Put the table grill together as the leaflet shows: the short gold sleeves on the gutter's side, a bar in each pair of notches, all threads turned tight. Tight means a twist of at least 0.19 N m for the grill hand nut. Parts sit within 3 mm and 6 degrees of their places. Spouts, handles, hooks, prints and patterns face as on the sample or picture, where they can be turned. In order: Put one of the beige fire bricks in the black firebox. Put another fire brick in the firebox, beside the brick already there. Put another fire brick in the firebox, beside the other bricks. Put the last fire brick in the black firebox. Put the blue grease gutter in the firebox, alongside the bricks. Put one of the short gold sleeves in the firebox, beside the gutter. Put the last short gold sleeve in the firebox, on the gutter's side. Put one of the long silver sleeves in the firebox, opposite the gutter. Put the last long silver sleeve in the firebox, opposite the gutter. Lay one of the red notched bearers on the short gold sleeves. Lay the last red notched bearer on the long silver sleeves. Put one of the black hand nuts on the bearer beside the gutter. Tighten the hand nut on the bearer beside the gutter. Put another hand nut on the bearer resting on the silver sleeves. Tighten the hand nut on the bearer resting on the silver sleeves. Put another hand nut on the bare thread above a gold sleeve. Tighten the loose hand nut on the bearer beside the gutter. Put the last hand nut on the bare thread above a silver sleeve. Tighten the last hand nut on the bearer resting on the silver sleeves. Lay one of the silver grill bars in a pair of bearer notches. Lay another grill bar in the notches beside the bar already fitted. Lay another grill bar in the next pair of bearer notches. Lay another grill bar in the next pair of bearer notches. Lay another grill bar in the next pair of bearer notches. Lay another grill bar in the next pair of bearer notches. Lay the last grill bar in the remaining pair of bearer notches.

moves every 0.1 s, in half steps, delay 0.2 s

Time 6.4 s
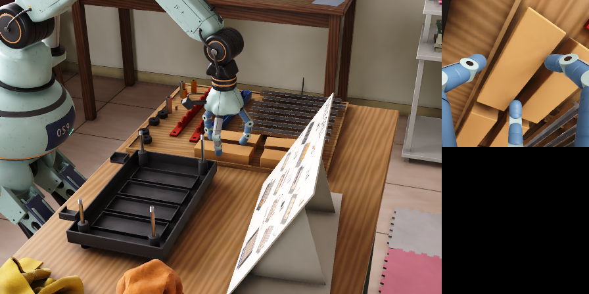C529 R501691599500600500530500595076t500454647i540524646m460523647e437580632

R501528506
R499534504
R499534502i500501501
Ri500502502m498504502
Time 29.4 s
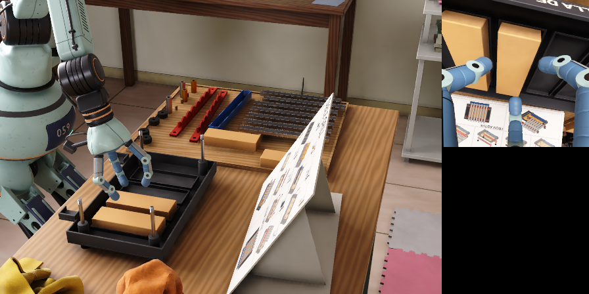C529 R449683537532593483559494581062t500461647i534519646m466519646e405569609

R562490553499492507500
R578490563501492508500t500499500
R586492565500490510500
R591492566500490510500
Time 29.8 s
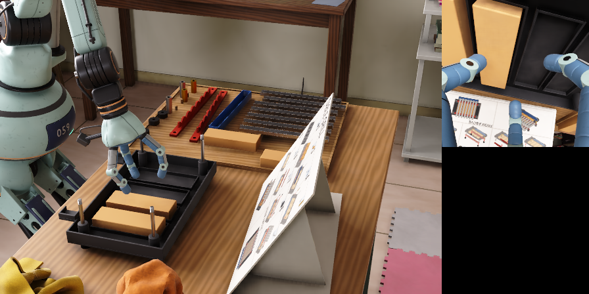C529 R455681542530594484557496582075t500454647i539523646m460523646e408567614

R593490563501490508500
R595492561501490508500
R594494558501490508500
R596496557501490508500
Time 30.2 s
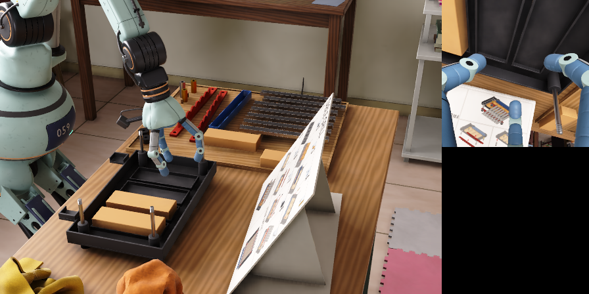C529 R474679557524596485551500586076t500454647i540523646m460523646e417568621

R597498555501490508500
R600502555501490508500
R601504553502490507500
R602504552502490507500
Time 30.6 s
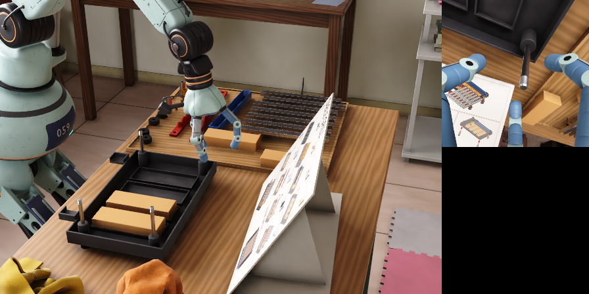C529 R497678571518598487544504590076t500454647i540523646m460523646e427574625

R602502549501490508500
R599504547501490508500
R595508541502490507500
R579514533502492504500
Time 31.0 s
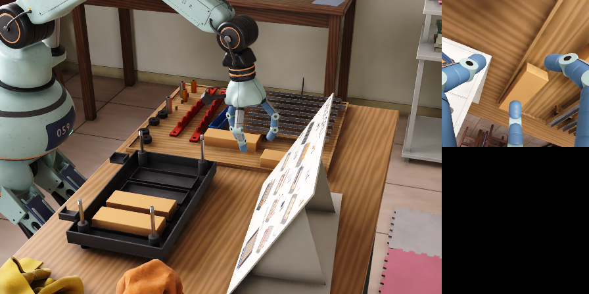C529 R519679582511599489536506593076t500454647i540523646m460523646e440588628

R550524520502494501500
R525524507
R510514500
R503504500500500500500
